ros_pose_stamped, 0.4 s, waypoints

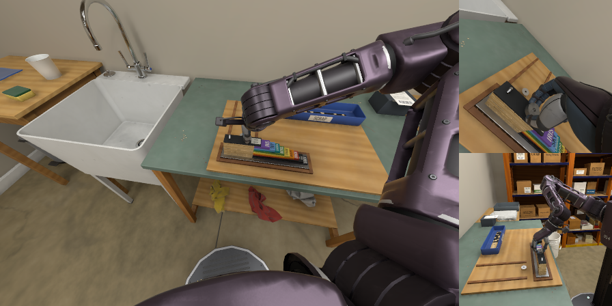R 448 -127 959, 0 0 -100, 97 -26 0, 18, tips 10 24 104, 20 53 104, 5 56 105, -8 35 48, -18 34 44. Base. Camera 125 -15 1304, 61 -11 -79, -18 -98 0
pose: {position: {x: 0.4482, y: -0.1270, z: 0.9586}, orientation: {x: -0.793, y: -0.609, z: 0.001, w: 0.000}}
gripper: {position: 0.0179}
thumb: {thumb_x: 0.0103, thumb_y: 0.0238, thumb_z: 0.1041}
index: {index_x: 0.0199, index_y: 0.0530, index_z: 0.1043}
middle: {middle_x: 0.0053, middle_y: 0.0555, middle_z: 0.1055}
ring: {ring_x: -0.0079, ring_y: 0.0346, ring_z: 0.0478}
little: {little_x: -0.0177, little_y: 0.0335, little_z: 0.0438}
base: {forward: 0.0000, left: 0.0000, turn_left: 0.000}

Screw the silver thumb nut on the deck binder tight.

pose: {position: {x: 0.4511, y: -0.1272, z: 0.9702}, orientation: {x: -0.793, y: -0.609, z: 0.001, w: 0.002}}
gripper: {position: 0.0272}
thumb: {thumb_x: 0.0106, thumb_y: 0.0179, thumb_z: 0.1041}
index: {index_x: 0.0200, index_y: 0.0587, index_z: 0.1045}
middle: {middle_x: 0.0052, middle_y: 0.0606, middle_z: 0.1057}
ring: {ring_x: -0.0080, ring_y: 0.0339, ring_z: 0.0476}
little: {little_x: -0.0174, little_y: 0.0336, little_z: 0.0438}
base: {forward: -0.0001, left: 0.0001, turn_left: 0.000}
